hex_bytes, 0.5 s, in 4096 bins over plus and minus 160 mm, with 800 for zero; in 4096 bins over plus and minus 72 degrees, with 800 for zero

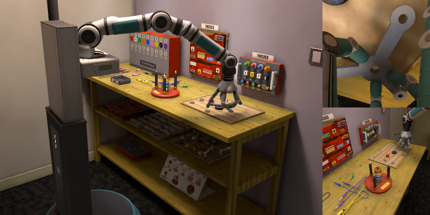R 355 640 1757, 0 100 0, 21 0 -98, 38, tips 0 -30 132, 99 -32 141, 16 21 132, -15 20 132, -90 -29 145. Base. Camera 704, 0 35 94, 100 -1 0

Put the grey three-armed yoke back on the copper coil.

6F15F72F47FF80186AD9C80080080080080080080080080080080080080D8007FE800800800
